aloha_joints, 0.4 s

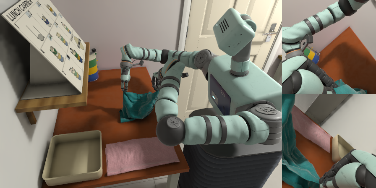R joints 48 66 -15 103 127 -93 -8, 513 -252 134, 5 6 -100, 32 95 8, 0, tips 11 36 106, 17 40 105, 3 40 106. L joints 101 25 -61 115 88 -82 69, 364 -159 200, 6 -11 -99, -37 92 -12, 0, tips 10 -33 105, 16 -40 105, 3 -41 106. Torso joints 176. Base. Camera 551 629 753, -11 -80 -59, -99 13 1
[1.760, 0.436, -1.066, 2.006, 1.527, -1.430, 1.204, 0.00, 0.010, -0.033, 0.105, 0.016, -0.040, 0.105, 0.003, -0.041, 0.106, 0.830, 1.146, -0.269, 1.795, 2.208, -1.617, -0.142, 0.00, 0.011, 0.036, 0.106, 0.017, 0.040, 0.105, 0.003, 0.040, 0.106, 0.176, 0.000, 0.000, 0.000]

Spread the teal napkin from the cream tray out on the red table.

[1.797, 0.555, -1.003, 2.002, 1.580, -1.484, 1.248, 0.00, 0.014, -0.049, 0.100, 0.016, -0.031, 0.101, 0.004, -0.034, 0.103, 0.863, 1.225, -0.202, 1.810, 2.209, -1.550, -0.028, 0.01, 0.013, 0.050, 0.101, 0.017, 0.034, 0.103, 0.004, 0.035, 0.103, 0.176, 0.000, 0.000, 0.000]
